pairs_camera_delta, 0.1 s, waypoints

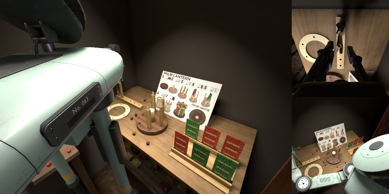R -216 -140 1089, 7 85 52, 67 -42 61, 34. Base. Camera 631, -7 -85 -52

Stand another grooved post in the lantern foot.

position x=+2 y=+25 z=+14 rotation rx=+0.1 ry=-0.1 rz=-0.2 | base forward=+0 left=+0 turn_left=+0.0
